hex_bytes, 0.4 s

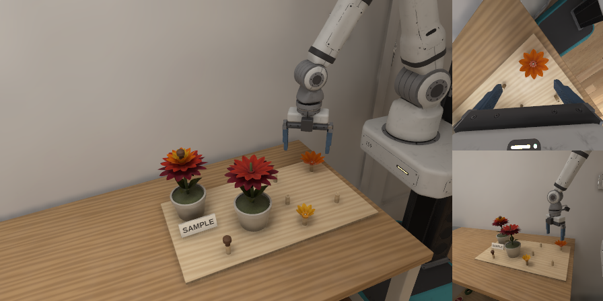R 198 532 843, 0 100 0, 96 0 -28, 110. Camera 1449, -4 53 85, 100 8 0

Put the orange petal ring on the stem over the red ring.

9638B496680E7FE84A009
